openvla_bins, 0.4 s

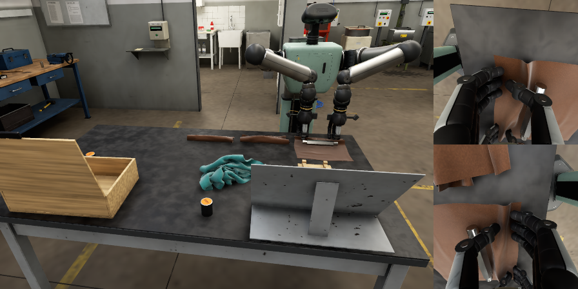R 456 -46 1460, 4 89 46, 19 -46 87, 18, tips 0 -19 145, 23 17 146, 0 16 146, -23 16 146. L 614 -34 1436, 3 88 47, -18 47 -86, 3, tips 0 8 141, 23 -12 145, 0 -13 144, -23 -12 144. Base. Camera 666, -3 -89 -46

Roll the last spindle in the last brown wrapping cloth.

128 128 128 128 128 128 12 128 132 128 128 124 128 128 124 128 128 124 128 128 128 128 128 128 128 6 128 123 128 128 133 128 128 133 128 128 134 128 128 128 128
